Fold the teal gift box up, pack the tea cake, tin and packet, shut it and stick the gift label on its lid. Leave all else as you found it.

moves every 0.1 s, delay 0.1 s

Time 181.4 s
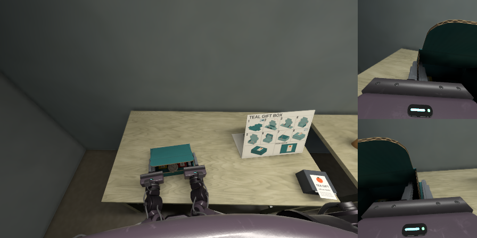C551 R517684337488505599599503512022e570627244 L462684328483506598599497517002e431627232

R504498471e509498489
R505498464e510498484
R505495465501499498508e512497478
R508481471503491491500e536488487
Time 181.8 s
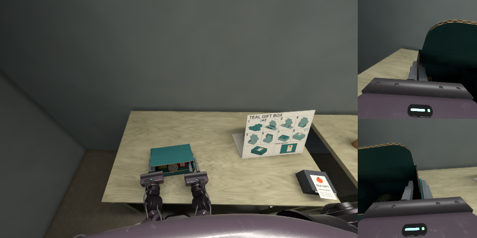C551 R518684326487506599599503512022e574626239 L462684328483506598599497517002e431627232

R509465477505483483500
R505454486505479480500
R497448494505478479500
R486448495506478479500
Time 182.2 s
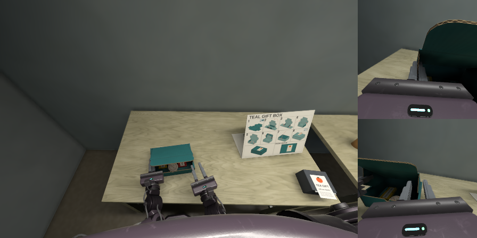C551 R521671317468506595593481532030e596617239 L462684329483506598599497517002e431627233

R475455492506478479500
R463471489506478479500
R455488488506478479500
R456502493505479480500
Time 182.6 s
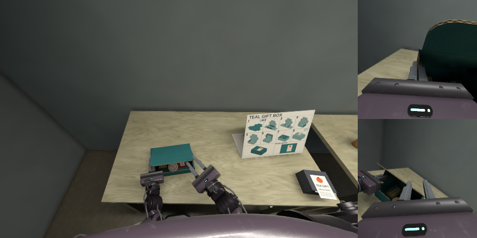C551 R511653313442514580567451557030e612601248 L462684328483506598599497517002e431627232

R462512500505479480500e496498528 L499499499501500500500
R473518508505478479500
R486521514505478479500
R494520514505479479500
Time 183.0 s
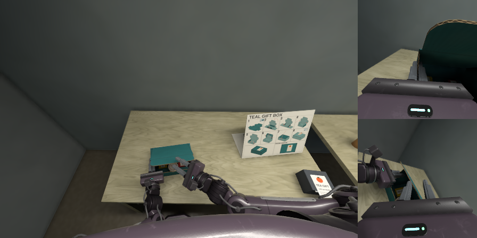C551 R495656313425529560527431567030e611600259 L462684328483506598599498517002e431627233

R497516511504480480470
R500509505502488488500
R500503501501496496500
hold
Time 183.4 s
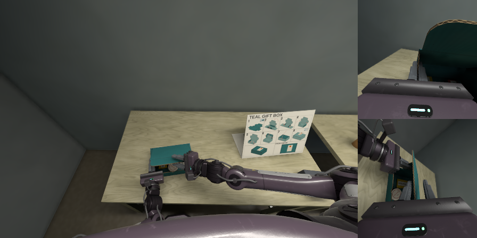C551 R493663318422546542490425565030e611595268 L462684328483507598599498517002e431627232

hold
hold
hold
hold
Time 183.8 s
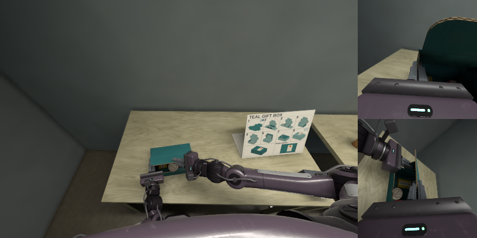C551 R493664318422547541489425565002e611595269 L462684328483506598599498517002e431627232

hold
R499498499
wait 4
R498497499
hold
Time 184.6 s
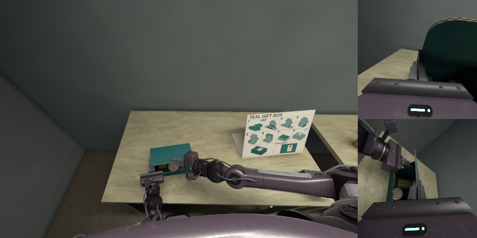C551 R493664318422547541489425566002e611595268 L462684328483507598599498517002e431627232

hold
hold
L499499499500500500500
hold
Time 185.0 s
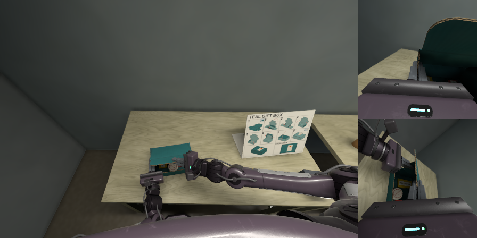C551 R493663318422547541489425566002e611595269 L462684328483507598599497517002e431627232

hold
hold
L500500499501500500520
hold
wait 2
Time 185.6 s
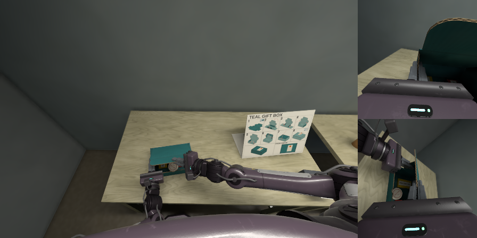C551 R493663318422547542490425565002e611595269 L462684328484507598599497517009e430627232

hold
hold
L500499493501500500500
L503498479e503501483
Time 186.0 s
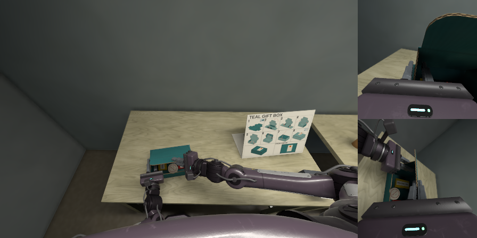C551 R493663318422546541490425565002e611595268 L462684328483506598599497517022e431627232

L505498468501500500500e504501471
L505497464e504500468
L504491466500502503500e491496471
L499477471497508508500e462488475
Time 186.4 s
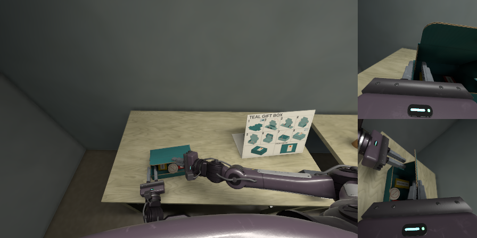C551 R493663318422546541490425565002e611595269 L465683315484506599599498516022e432627222

L496463478496514513500e440479478
L498450487495517515500
L501443495495517515500
L503441499495517515500
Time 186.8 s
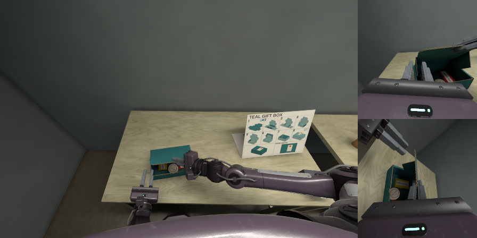C551 R493663318422546542490425565002e611595269 L464665307503512599598517495022e410619213

L505443502495517515500
L507449511495517514500
L510461522495517514540
L513488534495517515540
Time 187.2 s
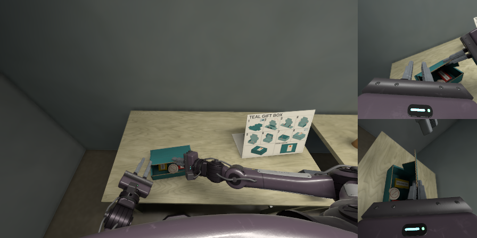C551 R493663318422547542490425565002e611595269 L467642311524524594587537468022e387602217

L514514542495517515540
L513527544495516515540e501500536
L512530543494516515540
L511531540494517514540
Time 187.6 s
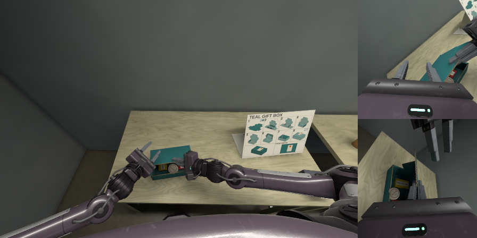C551 R493663318422547541490425565002e611595268 L473648329539538584565552446055e383598230

L511531538494517514540
L511530537494516515540
L510528536494516515540
L510527534493517515500
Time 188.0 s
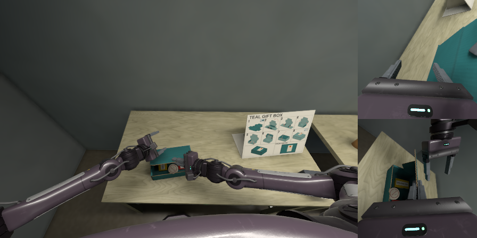C551 R493663318422547541490425565002e611595268 L478662346548555569537559428092e389601247

L509526532494515513500
L509524531496509508500
L508522529
L508520529500501501500
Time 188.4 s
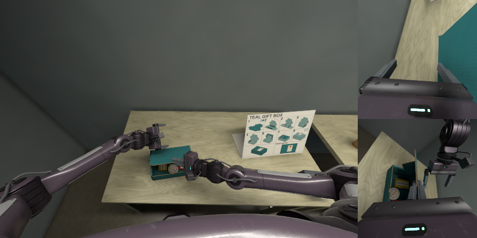C551 R493663317422547541490425565002e611595268 L482673361549567556514557419110e400602264

L507519527
L506518526
L506519521
L506520515
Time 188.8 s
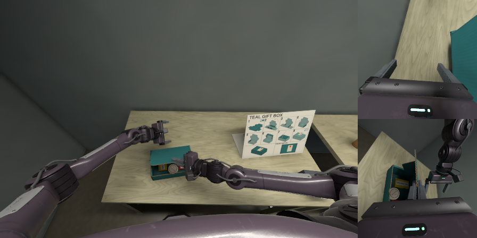C551 R493663318422547541490425565002e611595268 L485682373550567555513557419110e414604274

L505520506
L504515494
L502510486
L500505490
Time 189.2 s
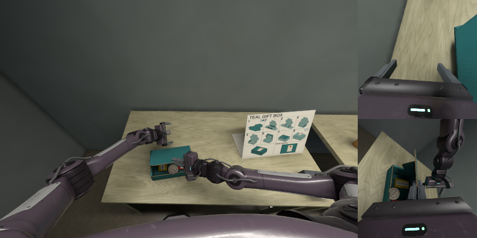C551 R493663317422547541490425565002e611595268 L487690374549567555513557419110e424605277

hold
hold
hold
hold
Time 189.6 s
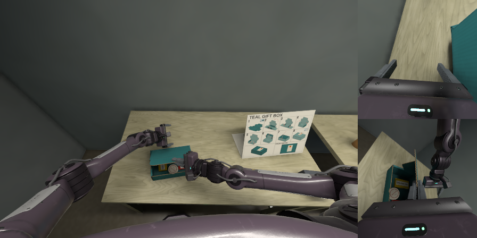C551 R493663318422547541490425565002e611595268 L487691373549567555513557419110e423606276

L499498498
hold
L499498498
hold
hold
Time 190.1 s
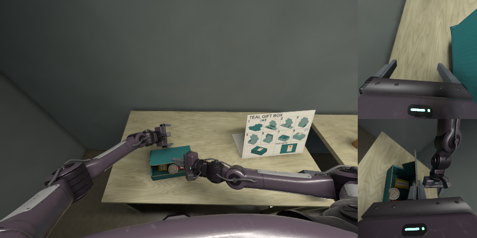C551 R493663318422547541490425565002e611595268 L487691373549567555513557419110e423606276

R498501494508502501500 L502501491500502500500
R497504489517504502500 L505503484500504500500
R497510488529503504500 L504502487500503500500
R498515490540501505500
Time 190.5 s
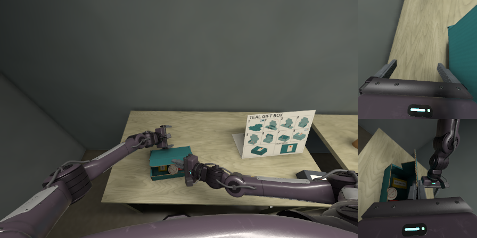C551 R493664315422540549493418556002e610598264 L488692370551567554510557419110e421607274

R499517493545501505500
R499517497544501506500
R498515500539501505500e449540475
R498512503532501504500e447533473
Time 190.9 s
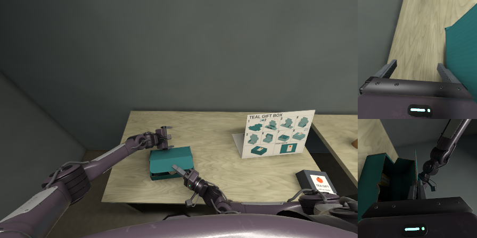C551 R493672313421498561501400498002e595615257 L489692370551567554510558419110e421607275

R499512503528501503532e441527478
R499510501520501502500e450517487
R499505499508501501500
hold
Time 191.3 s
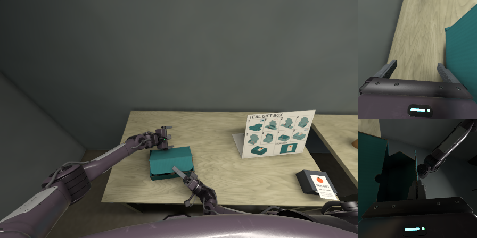C551 R493676314422469554505410456005e573626248 L489692370551567554510557419110e421607275

R500500501
R500500500
hold
R500505501491500499500 L500497498504500501500
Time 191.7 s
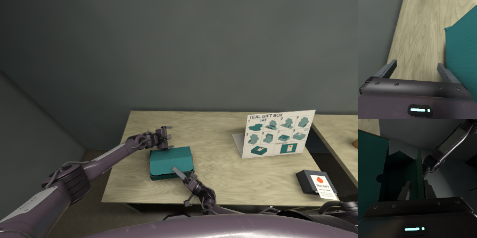C551 R492677314422468554505411455034e571626248 L489692369551567553510557419110e421607274

R500512503478500497500 L500494497510500501500
R500513502468500496500 L500492495514500501500
R501509498463500496500 L500491494515500502500e491505489
R501510496461500495500 L501493493513500502500
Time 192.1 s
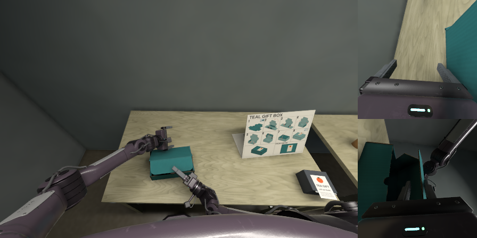C551 R492680315421487560503402482034e582623250 L489690369551560562509567427110e419609271

R501516496461500494500 L500495493512500501500
R501519498461500494500 L500496493511500501500
R501518502462500495500 L500496493511500502500
R501515504468501495500 L500497493511500502500
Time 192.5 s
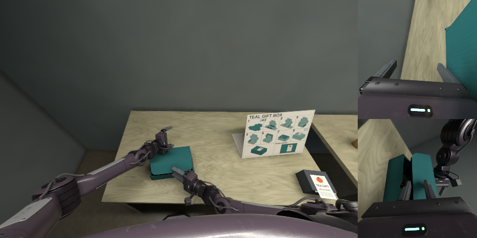C551 R492686313422528556495408540034e597614254 L489687367549548572507581441109e416611267

R501513503477501496500 L500498492511500501500
R500513501487500498500 L500498492512500501500
R501514500494500499500 L500498492512500501500
R500514499 L500499492511500502500
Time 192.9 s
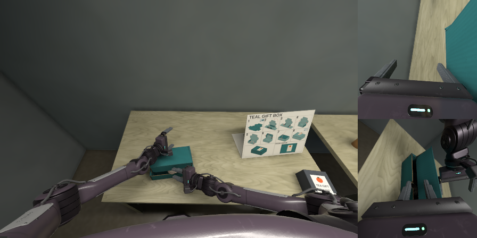C551 R492693312423549542491428569034e599611258 L490684365548536580505590456109e417614263

R501514499 L500499492511500502500
R505509493 L500500493508500501500
R512502486
R518497481 L499503497501500500500
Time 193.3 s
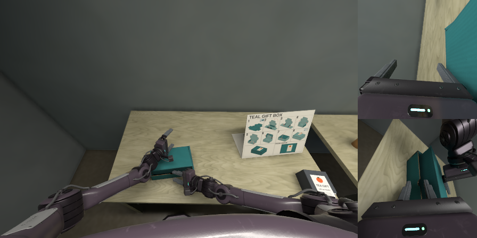C551 R493698310423550540491430570034e598613257 L490683363548525584504595470109e419616261

R518495476
R512496481 L500501495506500501500
R504497492 L500498491514500502500
L500498489519500502500
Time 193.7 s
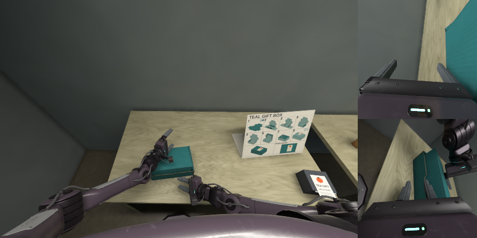C551 R500697301424550541491429570034e604609253 L490682362548522585503596474109e420617260

R499500500 L500498489520499502500
L500500491514499502500
R500500500 L499502495507500501500
L499502498
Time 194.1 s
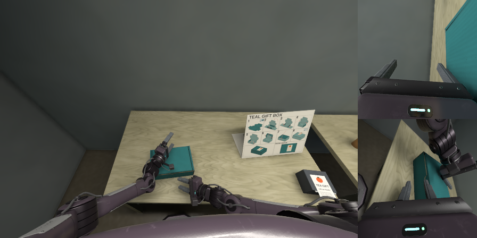C551 R500697301424550541491429570034e604609253 L490680359548502588500600498109e430621257

hold
hold
hold
hold
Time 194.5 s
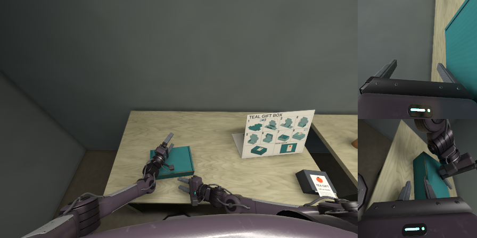C551 R500697301424550541491429570034e604609253 L490680359548501588500600500109e430621257

R500501500
hold
hold
R500498499 L499500499
R500487499 L499490499
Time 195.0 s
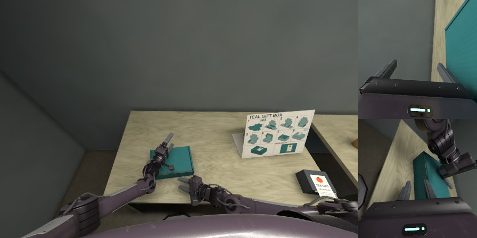C551 R500697301424550541491429570034e604609253 L490680359548501588500600500109e430621257

R502476500501501500500 L499477499
R513471505504504498500 L498462499
R526472511506506495500 L499455498e463485505
R538482516507508494500 L499458499e470485506
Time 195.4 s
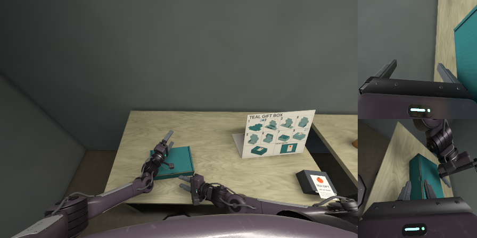C551 R503688302426550544492428569034e609604251 L490671358548501588500600500110e420619256

R546494521508508495500 L500467499
R549500523508508495500 L500481499
R549502522508508494500 L500493500
R547501521508508494500
